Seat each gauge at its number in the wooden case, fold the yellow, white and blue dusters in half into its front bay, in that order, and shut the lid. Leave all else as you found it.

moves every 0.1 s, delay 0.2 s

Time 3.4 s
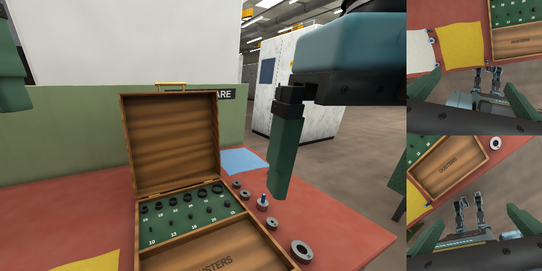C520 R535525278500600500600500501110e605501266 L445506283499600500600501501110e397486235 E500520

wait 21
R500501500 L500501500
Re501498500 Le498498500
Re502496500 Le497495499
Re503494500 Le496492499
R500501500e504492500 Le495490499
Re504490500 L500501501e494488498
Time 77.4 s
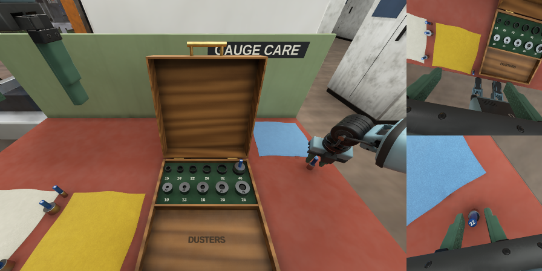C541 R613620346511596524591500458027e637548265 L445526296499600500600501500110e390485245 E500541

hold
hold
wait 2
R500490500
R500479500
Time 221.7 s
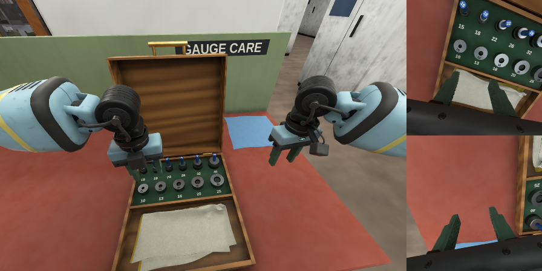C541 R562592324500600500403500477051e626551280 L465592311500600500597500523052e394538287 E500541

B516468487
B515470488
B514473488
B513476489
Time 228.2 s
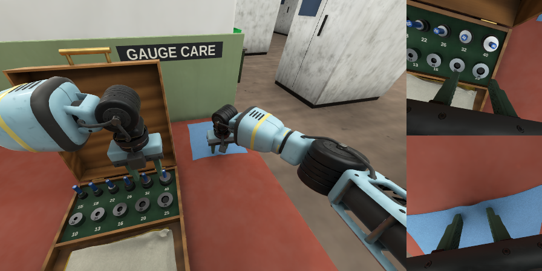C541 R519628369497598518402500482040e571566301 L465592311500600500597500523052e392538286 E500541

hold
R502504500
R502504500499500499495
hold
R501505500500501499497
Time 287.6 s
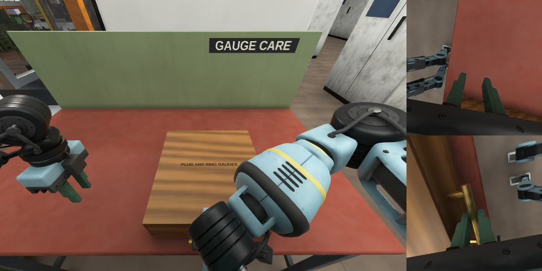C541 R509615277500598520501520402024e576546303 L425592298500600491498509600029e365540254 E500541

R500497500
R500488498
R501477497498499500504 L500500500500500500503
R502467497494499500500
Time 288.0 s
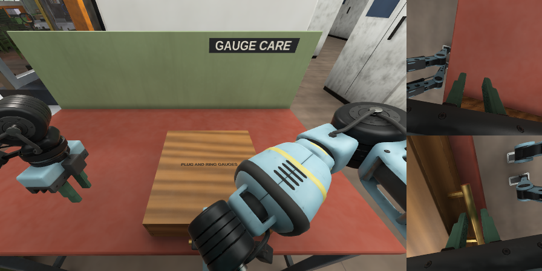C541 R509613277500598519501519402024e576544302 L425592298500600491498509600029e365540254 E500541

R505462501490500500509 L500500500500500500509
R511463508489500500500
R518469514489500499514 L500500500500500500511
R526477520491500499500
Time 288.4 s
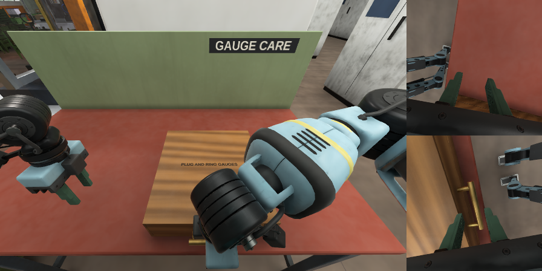C541 R512597277499600507502507400037e584537301 L425592298500600491498509600041e365540254 E500541

R530482523493500500513 L500500500500500500512
R532484524494500500500
R533485523495500499510 L500500500500500500509
R536488521496500499500e533497482 L500500500
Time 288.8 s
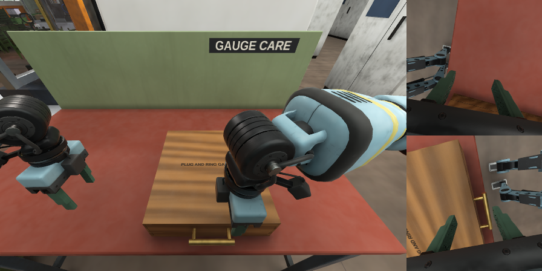C541 R524588287500600495502495400063e601536295 L425592298500600491498509600064e365540254 E500541

R539493516498500500507 L500500500500500500507
R542497512
R543500509500500499507 L501499500500500500507
R543500508501500499500
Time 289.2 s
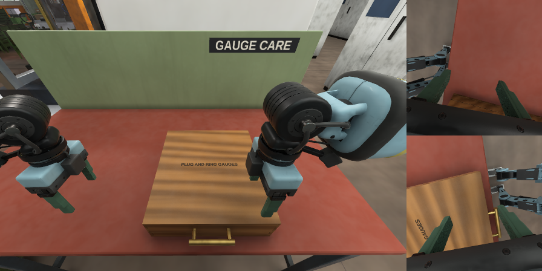C541 R541584294499600491502491400080e617536286 L425592298500600491498509600081e365540253 E500541

R543500508501500499507 L500500500500500500507
R543500508e529501469
R544501509501500500507 L500500500500500500507
R544500509
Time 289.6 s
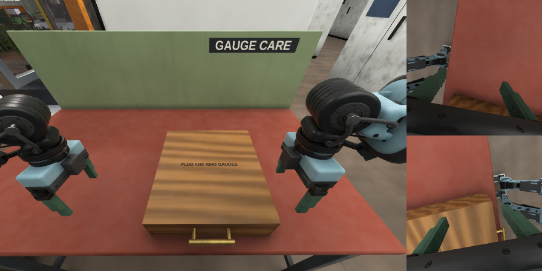C541 R560584298500600492502492400094e630538273 L425592298500600491498509600095e365540254 E500541

R543501508501500499506 L500501500500500500506
R539500507
R534500506
R525500505
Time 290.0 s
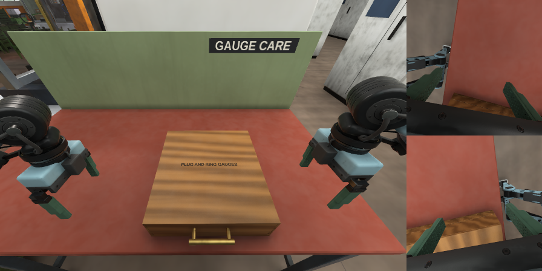C541 R578585302500600494502494400107e640541260 L425592298500600491498509600108e365540254 E500541

R515500503
R506500502
hold
hold
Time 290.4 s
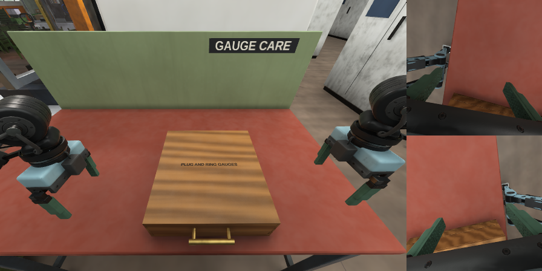C541 R586585303500600494502494400107e642542256 L425592298500600491498509600108e365540254 E500541

hold
hold
hold
R499499499
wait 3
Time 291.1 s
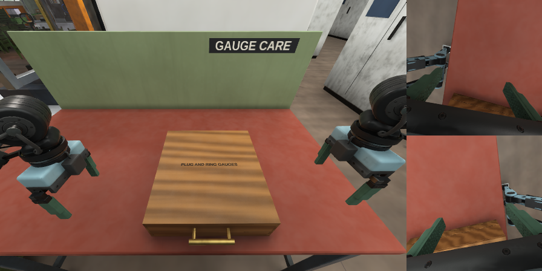C541 R585584303500600494502494400107e642542256 L425592298500600491498509600108e365540254 E500541

hold
hold
hold
hold
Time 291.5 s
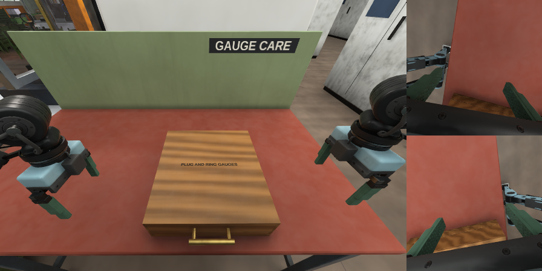C541 R585584303500600494502494400107e642542256 L425592298500600491498509600108e365540254 E500541

hold
hold
hold
hold
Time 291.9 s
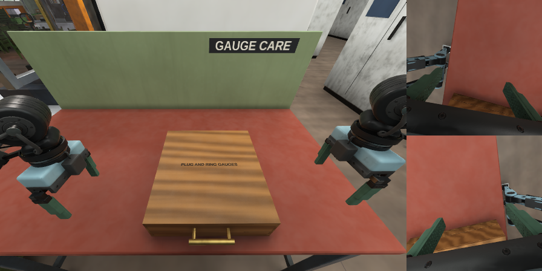C541 R585584303500600494502494400107e642542256 L425592298500600491498509600108e365540254 E500541

done
